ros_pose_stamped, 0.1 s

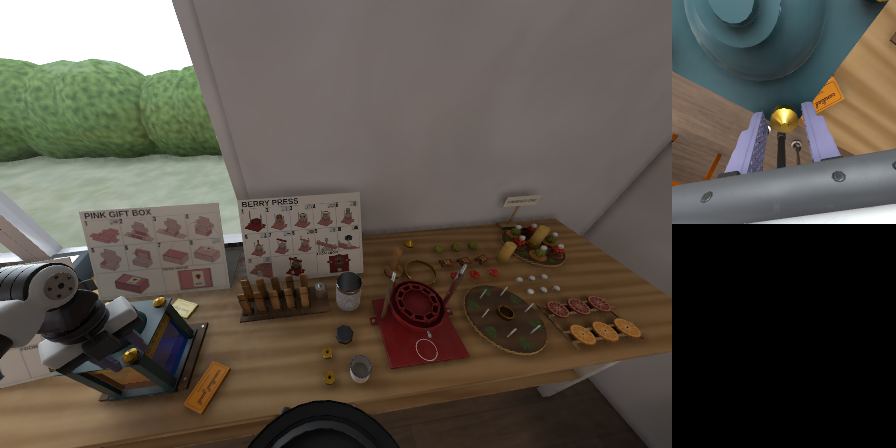R 487 377 194, 1 0 -100, 71 -71 1, 35. Base. Head -7 39. Camera 255 -10 677, 77 -9 -63, -12 -99 0
pose: {position: {x: 0.4868, y: 0.3765, z: 0.1937}, orientation: {x: 0.924, y: 0.382, z: 0.002, w: 0.003}}
gripper: {position: 0.0350}
base: {forward: 0.0000, left: 0.0000, turn_left: 0.000}
head: {pan: -0.122, tilt: 0.679}

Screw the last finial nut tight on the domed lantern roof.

pose: {position: {x: 0.4870, y: 0.3765, z: 0.1936}, orientation: {x: 0.925, y: 0.381, z: 0.001, w: 0.003}}
gripper: {position: 0.0170}
head: {pan: -0.124, tilt: 0.679}
